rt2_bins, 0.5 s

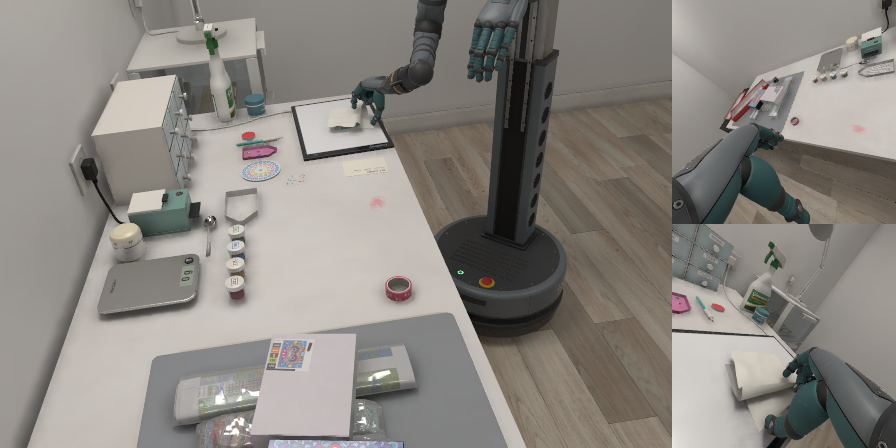R 294 -290 777, 6 -39 -92, -13 -91 38, 40, tips 15 8 124, 15 83 125, 6 43 74, -10 40 66, -21 39 59. L 478 150 1049, 0 0 -100, -100 0 0, 96, tips 15 12 123, 21 -106 124, 4 -106 125, -13 -107 122, -28 -104 102. Camera 1471 609 1459, -61 -54 -58, -61 78 -9

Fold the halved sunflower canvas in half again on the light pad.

0 123 123 129 133 116 109 95 128 122 127 128 133 128 128 128 128 128 128 128 128 128 128 128 128 128 128 128 128 0 128 128 128 128 128 128 128 128 128 128 128 128 128 128 128
